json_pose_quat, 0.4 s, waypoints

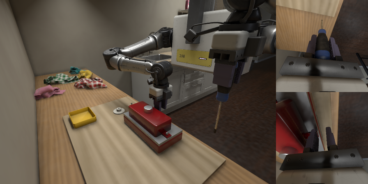R 343 27 100, 0 0 -100, -100 3 0, 22. L 407 303 317, 0 0 -100, -100 3 0, 29. Base. Camera 761 436 427, -53 -75 -40, -80 59 -3
{"right": {"position": [0.343, 0.027, 0.100], "rotation": [0.000, 0.696, -0.718, 0.002], "gripper": 0.022}, "left": {"position": [0.407, 0.303, 0.317], "rotation": [0.000, 0.696, -0.718, 0.000], "gripper": 0.029}, "base": [0.000, 0.000, 0.000]}

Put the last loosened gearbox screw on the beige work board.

{"right": {"position": [0.355, 0.161, 0.106], "rotation": [-0.001, 0.696, -0.718, 0.001]}, "left": {"position": [0.407, 0.303, 0.318], "gripper": 0.000}}
